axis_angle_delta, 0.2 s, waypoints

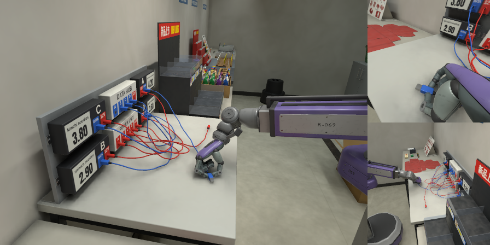R 532 -208 847, -5 46 -89, 100 -3 -6, 0, tips 18 35 104, 19 60 104, 7 33 73, -8 29 66, -17 31 59. Base. Camera 771 468 1354, -19 -90 -39, -98 20 2

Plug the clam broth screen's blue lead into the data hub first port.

position: 0.4 -0.2 2.9; rotation: 0.00 0.01 -1.00 3.3; thumb: 0.0 0.7 -0.4; index: 0.1 -1.0 -0.5; middle: 0.0 0.0 -0.2; ring: 0.0 0.0 -0.3; little: 0.0 0.0 -0.1
base: 0.0 0.0 0.0
